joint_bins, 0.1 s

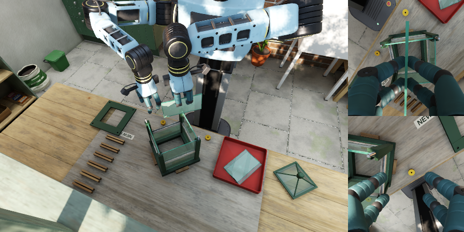R joints 107 49 -104 115 -81 85 10, 427 -169 230, 0 0 -100, -60 -80 0, 52, tips 19 -34 131, 19 34 131, -19 34 131, -19 -34 131. L joints 124 6 -110 78 -53 86 99, 455 -19 329, -2 4 -100, 82 57 0, 0, tips 19 6 131, 19 -6 131, -19 -6 130, -19 6 130. Torso joints 773. Camera 846 125 810, -54 -25 -80, -35 93 -5

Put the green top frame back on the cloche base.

126 141 122 128 121 125 107 119 128 128 128 128 128 128 128 128 128 128 128 128 124 117 127 117 129 128 133 0 128 128 128 128 128 128 128 128 128 128 128 128 128
